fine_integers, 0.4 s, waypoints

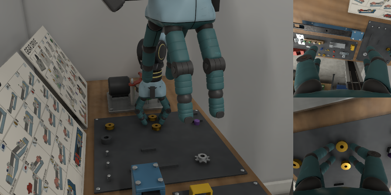R 368 -288 871, -1 0 -100, -95 31 1, 35, tips 19 -26 131, 19 25 131, -19 25 131, -19 -25 131. L 489 163 1156, 0 0 -100, 0 -100 0, 112, tips 19 66 131, 19 -66 131, -19 -66 131, -19 66 131. Base. Camera 627 473 1286, -28 -88 -39, -95 31 -2
36790,-28839,87088,18450,-25402,-93,3489,1872,-2560,13107,1857,2549,13131,-1857,2540,13118,-1857,-2537,13114,48873,16320,115603,-31412,0,26,11170,1856,6612,13103,1857,-6614,13101,-1857,-6613,13101,-1857,6616,13100,0,0,0

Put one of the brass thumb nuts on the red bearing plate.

36837,-28791,87128,18451,-25404,-84,2355,1872,-2060,13107,1857,1949,13131,-1857,2040,13118,-1857,-2037,13114,48894,16327,115592,-31406,-1,28,11170,1856,6612,13103,1857,-6614,13101,-1857,-6613,13101,-1857,6616,13100,-5,0,-3
